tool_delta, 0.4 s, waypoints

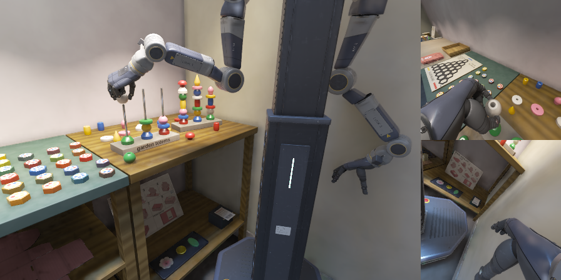R 580 466 799, 0 100 0, -62 0 78, 96, tips 15 -12 123, 21 106 124, 4 106 125, -13 107 122, -28 104 102. L -330 116 828, -21 85 49, 93 1 37, 23, tips 14 -20 124, 14 -70 125, 7 -45 63, -10 -43 56, -22 -42 51. Base. Camera 1172, 0 32 95, 100 -1 0

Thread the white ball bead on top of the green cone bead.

R500500500 L475501540500500500485t501483496i503517496m500500500r500500500l500500500 B500500500
